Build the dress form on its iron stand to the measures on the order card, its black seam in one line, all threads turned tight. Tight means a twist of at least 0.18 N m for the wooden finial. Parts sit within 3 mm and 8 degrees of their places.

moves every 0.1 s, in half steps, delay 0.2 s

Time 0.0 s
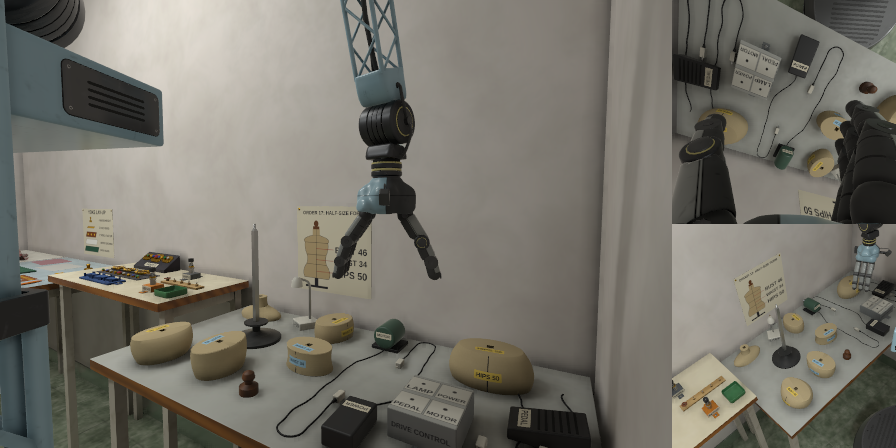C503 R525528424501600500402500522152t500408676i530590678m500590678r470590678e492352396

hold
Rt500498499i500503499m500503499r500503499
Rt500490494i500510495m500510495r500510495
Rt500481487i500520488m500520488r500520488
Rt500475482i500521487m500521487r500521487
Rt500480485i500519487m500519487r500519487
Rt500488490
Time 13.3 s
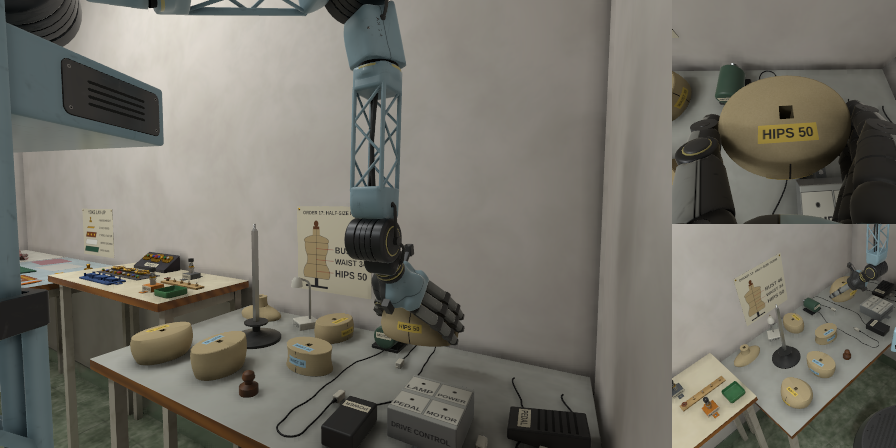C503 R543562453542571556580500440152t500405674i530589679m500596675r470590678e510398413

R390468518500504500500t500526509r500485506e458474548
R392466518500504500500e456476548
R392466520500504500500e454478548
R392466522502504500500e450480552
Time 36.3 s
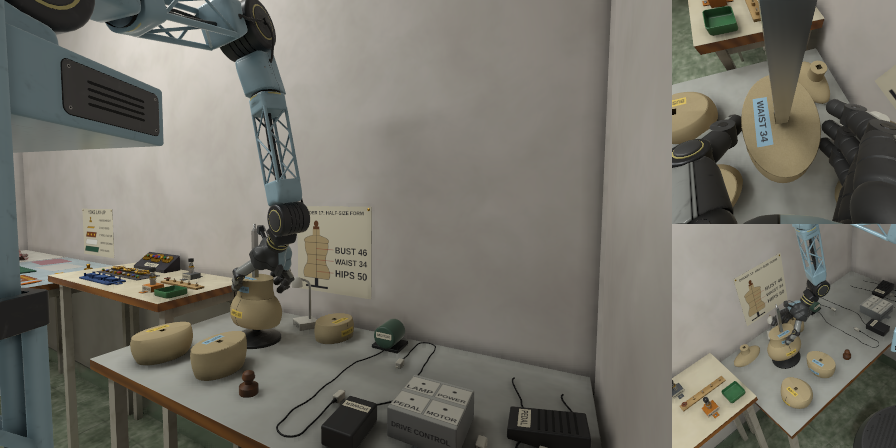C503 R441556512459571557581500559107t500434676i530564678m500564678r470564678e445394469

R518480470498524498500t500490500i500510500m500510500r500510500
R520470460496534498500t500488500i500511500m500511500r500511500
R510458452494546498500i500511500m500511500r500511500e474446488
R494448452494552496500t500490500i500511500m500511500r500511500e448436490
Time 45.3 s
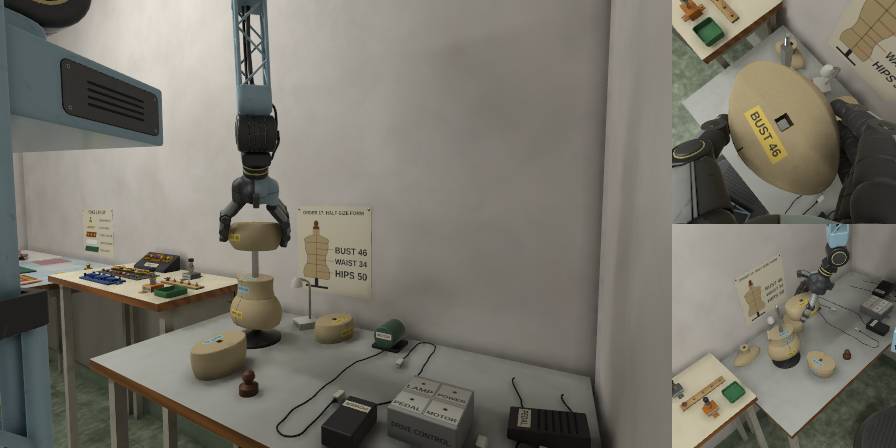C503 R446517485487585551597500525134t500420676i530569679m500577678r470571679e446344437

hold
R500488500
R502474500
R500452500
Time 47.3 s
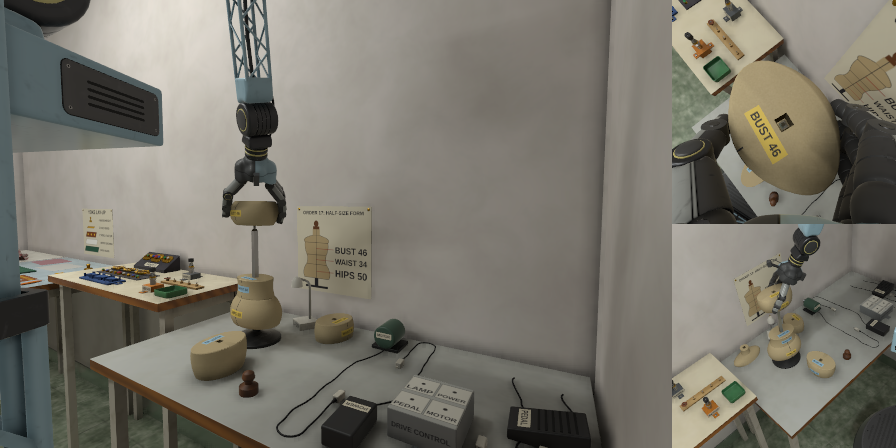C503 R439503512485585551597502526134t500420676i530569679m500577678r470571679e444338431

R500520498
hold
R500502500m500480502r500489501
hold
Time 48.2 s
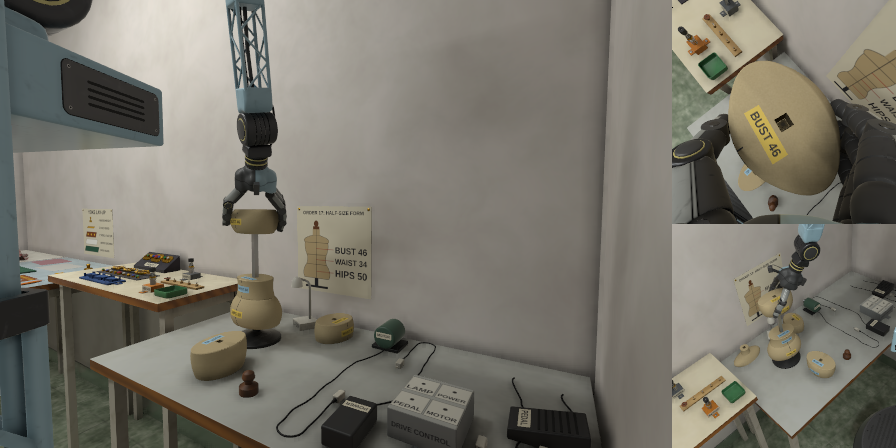C503 R439509512485585551597502526134t500420676i530569679m500577678r470571678e443342437

R500576500e488560560
R502584500e492568564
R500584498e492570560
R500576498e492566552
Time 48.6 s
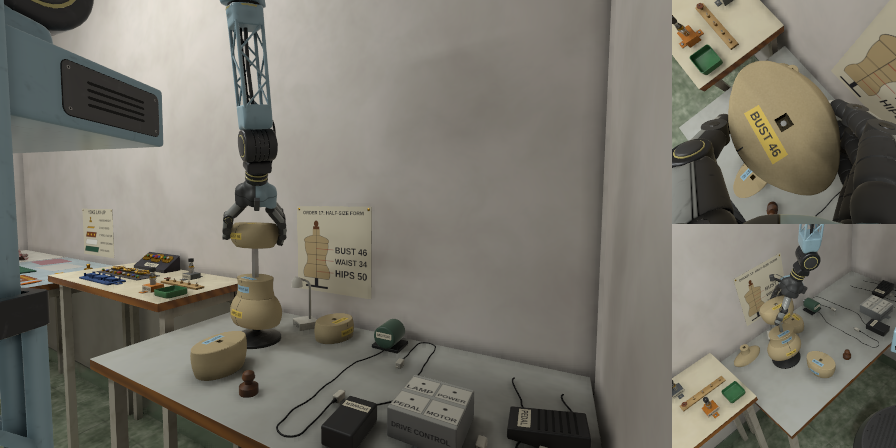C503 R439521512485585551597502526134t500420676i530569679m500577678r470571678e441351447

R500560500e494554538
R502544498e496540526
R500528498
R500520500
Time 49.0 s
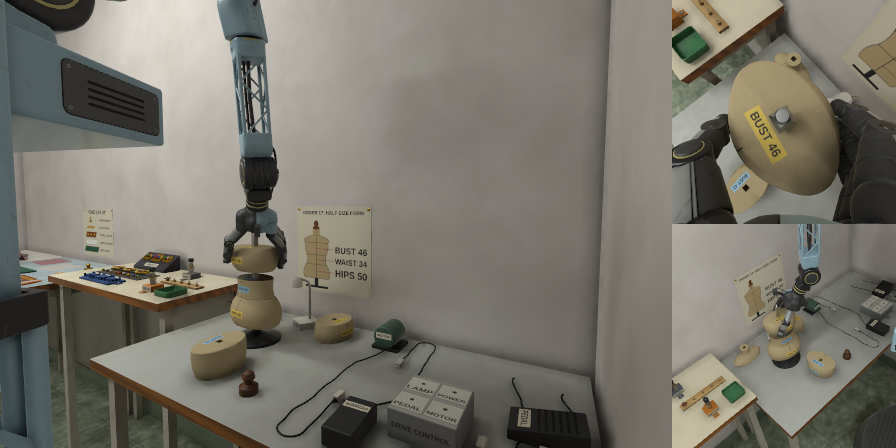C503 R439537512485585551597502526134t500419676i530569679m500576678r470571678e440365458

R500510500
hold
hold
hold
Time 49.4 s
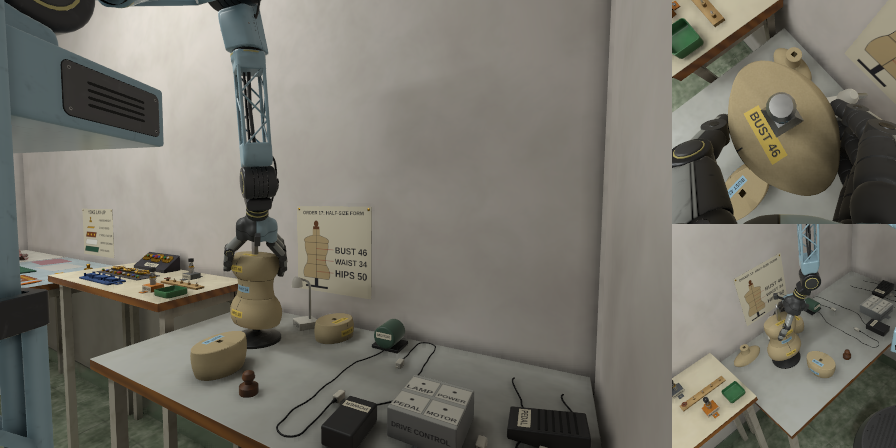C503 R439542512485585551597501526134t500419676i530569679m500576678r470571678e439370460

Rt500513503i500495501m500490502r500495501
Rt500501500i500500501m500500501r500500501
R500502500t500499500i500501500m500501500r500501500
hold
Rt500499500i500501500m500501500r500501500
hold
Rt500496500i500506500m500504500r500505500
Rt500494500i500511500m500506500r500510500
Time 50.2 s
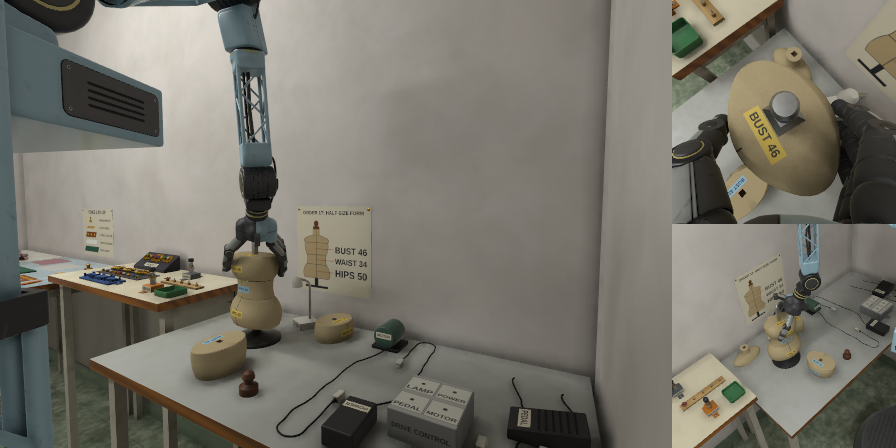C503 R439542512485585551597501526139t500417676i530570679m500579678r470572679e439370460

Ri500512499m500506500r500511499
Rt500499500i500508499m500503500
Ri500504499r500503500
hold
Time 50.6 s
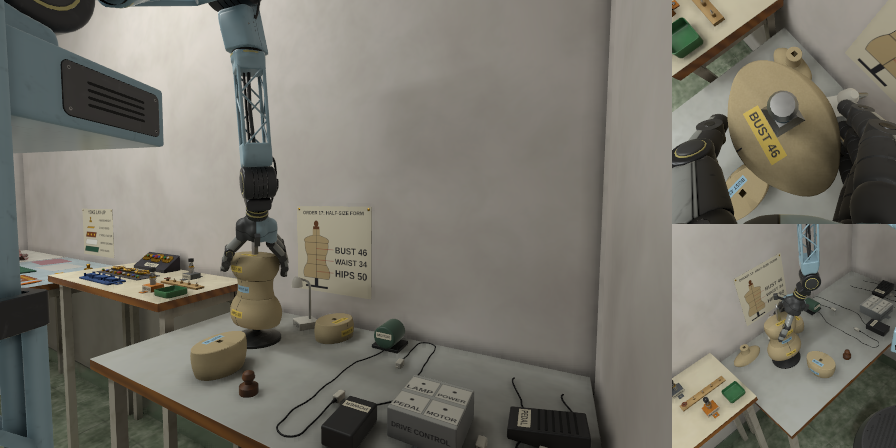C503 R439542512485585551597502526152t500411676i530583679m500586678r470583678e440370460

R500494500t500498500i500503499m500501500r500502500
R500484500t500495500i500506500m500505501r500505500
R500466500t500492498i500509498m500508499r500508498
R500444500m500506498
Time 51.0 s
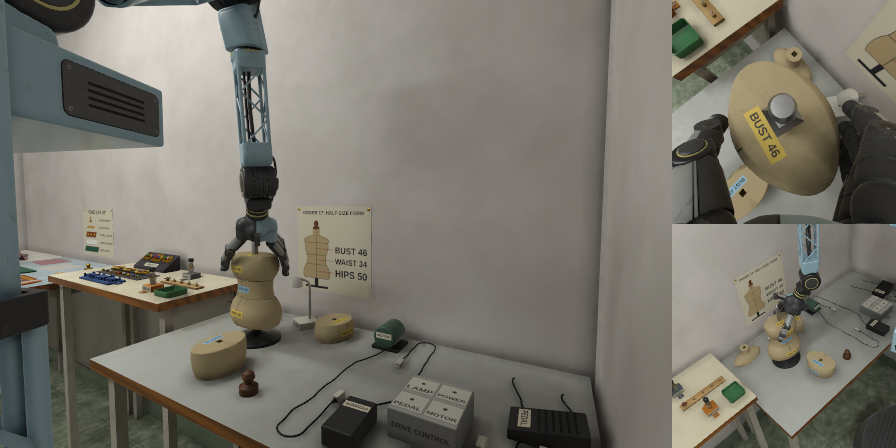C503 R439541512485585551597502526152t500411676i530586678m500587677r470587678e440369460

R498424504498500500500e500432454
R496406512496500500500r500502499e502420440
R494410524492500498500t500507502i500495502m500495502r500497502
R492426538488500498500t500511502i500492502m500491502r500493502
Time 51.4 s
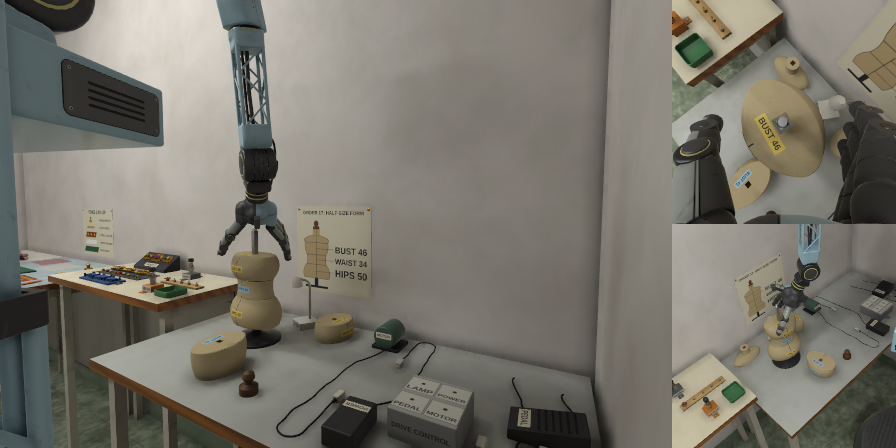C503 R439528513485585551597502526152t500404674i530594676m500594676r470593676e440359453

R492454546486500498500t500514502i500489502m500489502r500490502e558482456
R496478546486502496500t500512500i500489500m500491500r500489500e574510470
R494496542488502496500t500509500i500490500m500491500r500490500e596534478
R494508552488502496500t500506500i500490500m500491500r500490500e602560492
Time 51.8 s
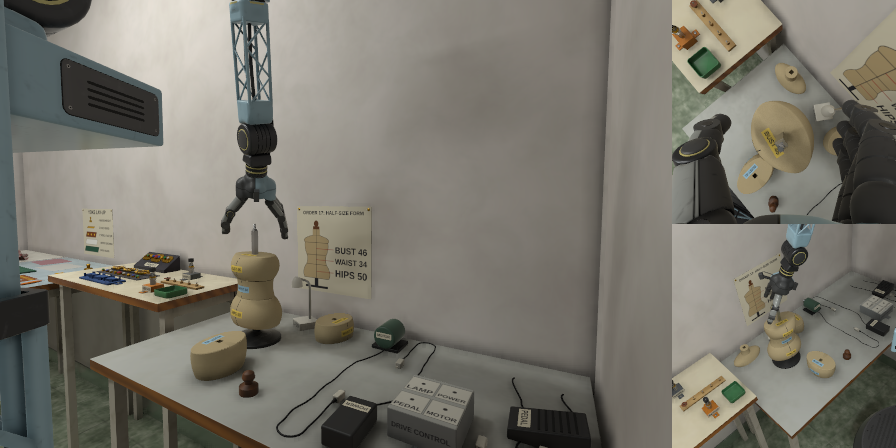C503 R437514520487589543597502525144t500417676i530584679m500584678r470585679e446348442

R490522566482502496500t500504500i500490500m500490500r500490500e586584516
R484542578478502496500t500504500i500489500m500489500r500489500e546598546
R482560582476502494500t500506500i500490500m500489500r500489500
R482574576478502494500t500507500i500490500m500489500r500489500
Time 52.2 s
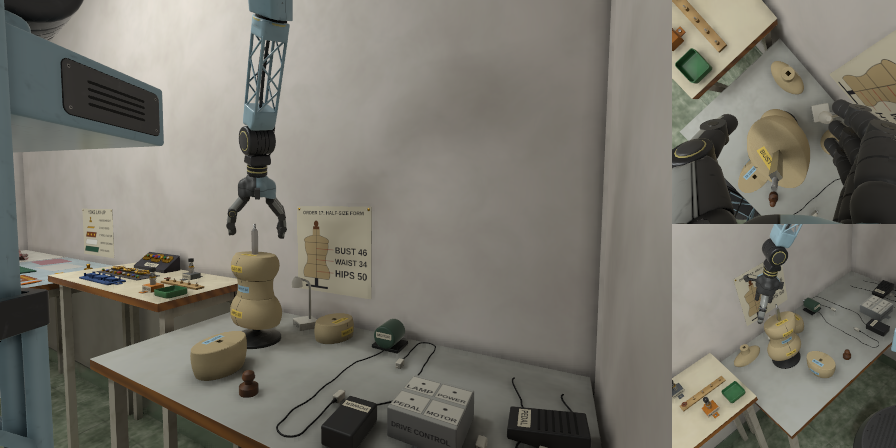C503 R436517533491594532597501523124t500424676i530570679m500572678r470571678e465360441

R486582568480502494500t500508500i500489500m500489500r500489500
R490588562482502494500t500508500i500489500m500489500r500489500e472614570
R488592558484502494500t500509500i500489500m500489500r500489500e468618564
R490594552486500494500t500510499i500496500m500495500r500495500e460616558
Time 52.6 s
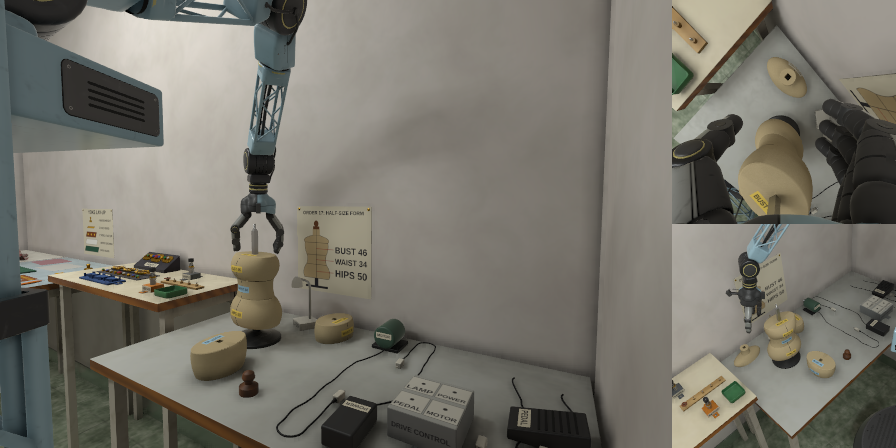C503 R433533548495599516598502521103t500432676i530557678m500558678r470558678e465384455

R490596548488500494500t500510499i500495500m500495500r500495500e454616552
R492588540490502494500t500510500e456608542
R494578534492502496500t500499500i500499500m500499500r500499500e458592530
R496558524496500496500t500506500i500495499m500495500r500495499e466570522
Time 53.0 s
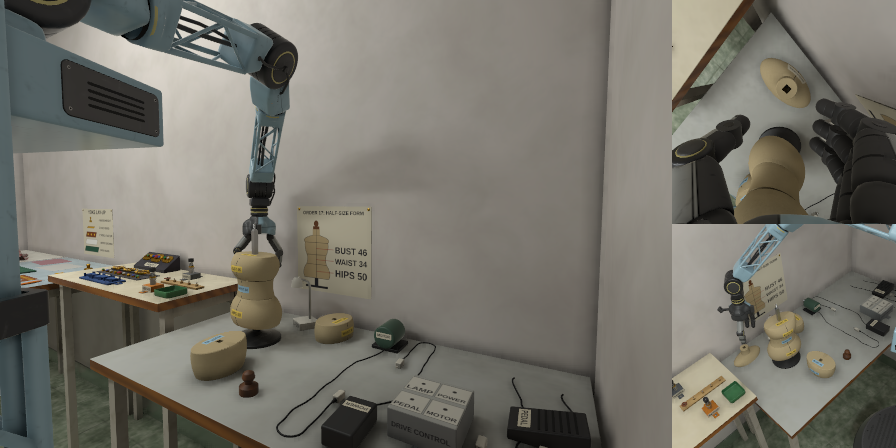C503 R431553559498600504598501520084t500442676i530549678m500550678r470550678e458410468

R496538514t500502500i500499500m500499500r500499500e478544514
R498518508500500498500t500505500e484520508
R500506502i500499500m500499500r500499500e494506502
Rt500511499i500495499m500494499r500494499e498496500
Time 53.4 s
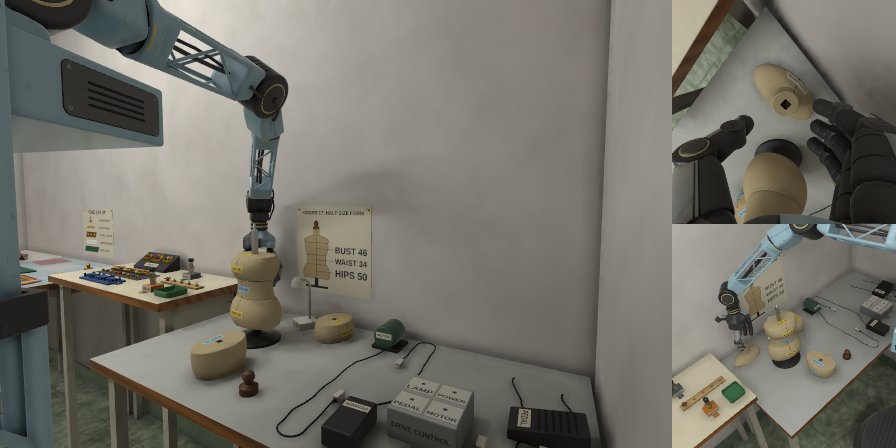C503 R431565563500600499598500520077t500447676i530547678m500547678r470547678e450427473

Rt500501500i500501500m500501500r500501500
Rt500501500m500502500
Rt500498500
Rr500501500
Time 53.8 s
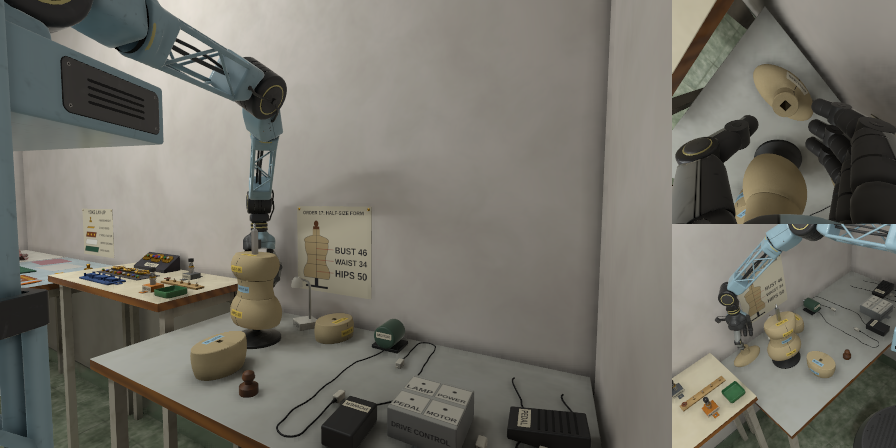C503 R431565563500600500598500520072t500451676i530546678m500546678r470546678e450427473

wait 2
R500510502
R502524502
R502542502
R502552502
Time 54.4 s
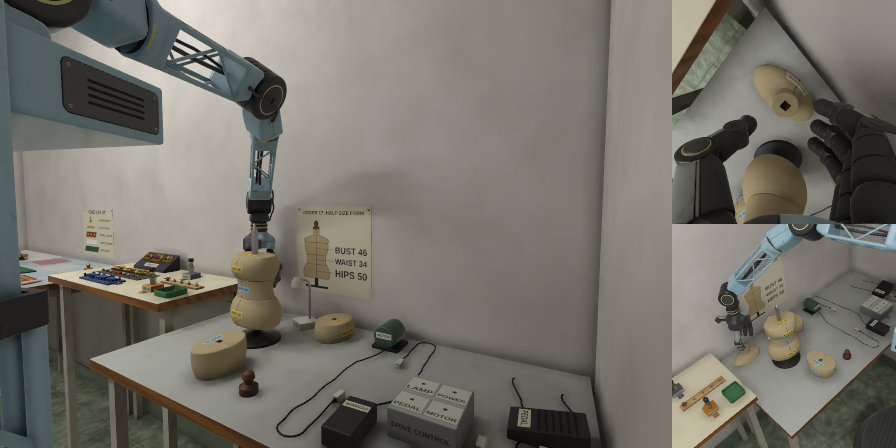C503 R431565564500600500598500520073t500451676i530547678m500547678r470547678e450427473

R502554502
R502550500
R500538500e498538498
R500526500e502526496
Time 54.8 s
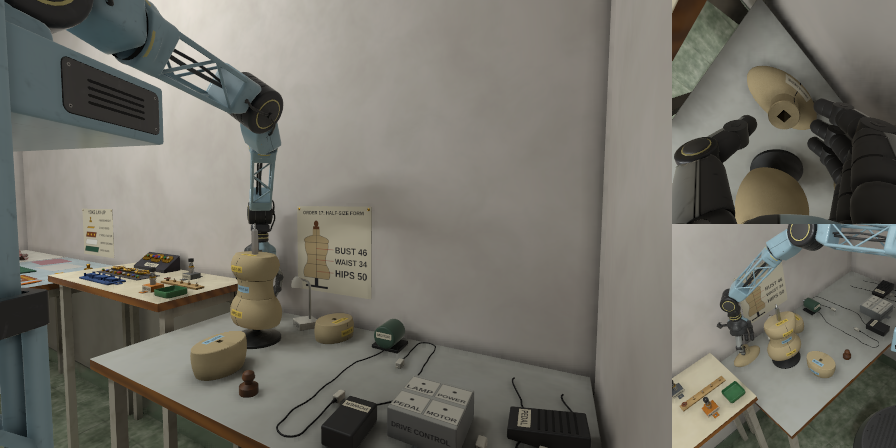C503 R431575564500600499598500520073t500451676i530547678m500547678r470547678e447436474

R502514500e498512500
hold
hold
hold
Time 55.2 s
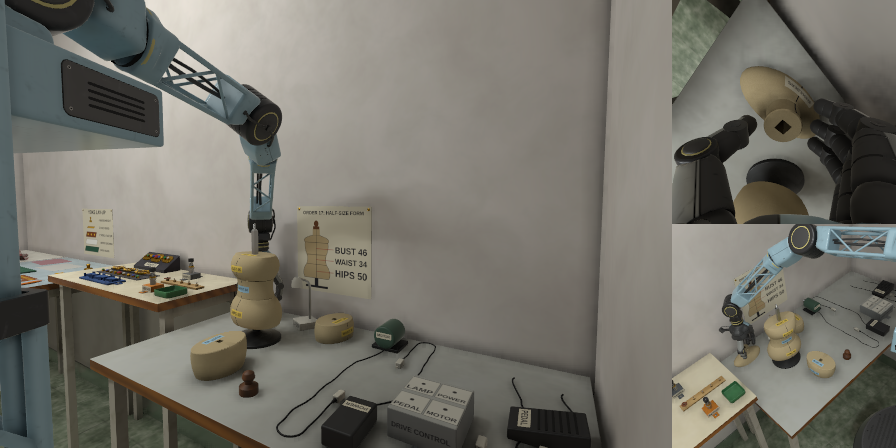C503 R431582564500600500598500520073t500451676i530547678m500547678r470547678e447443474

hold
Rt500504500i500496500m500497500r500497500
Rt500507500i500493500m500493500r500493500
Rt500510500i500490500m500490500r500490500
Rt500511500i500489500m500489500r500489500
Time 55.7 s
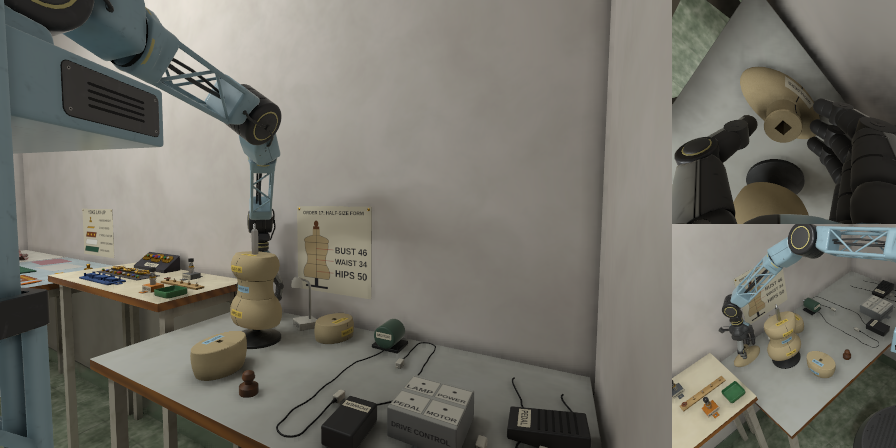C503 R431582564500600500598500520070t500452676i530546678m500546678r470546678e446442474

Rt500512500i500489500m500488500r500488500
Rt500512500i500488500m500488500r500488500
Rt500512500i500488500m500489500r500488500
Rt500501500i500500499m500501500r500500499
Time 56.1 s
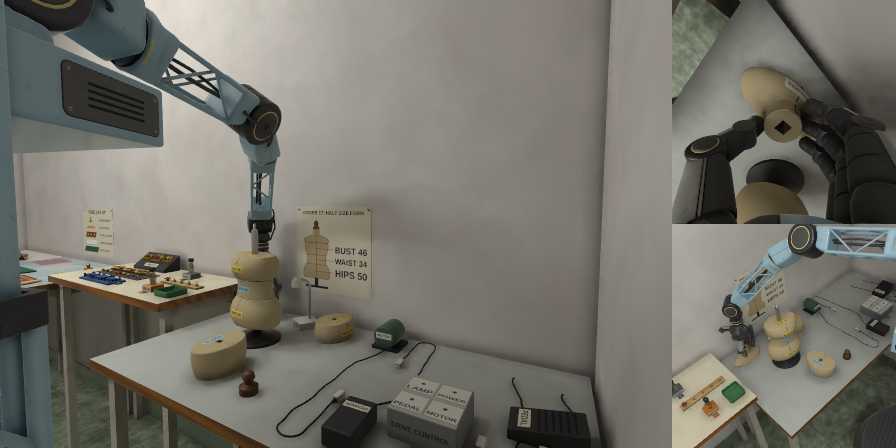C503 R431582564500600500598500520042t500466676i530531678m500531678r470531678e446442474

Rt500508497i500499499m500495498r500499499
R500500500t500516494i500495498m500490497r500496498
Rt500523491i500490497m500486496r500491497
Rt500520493m500484496
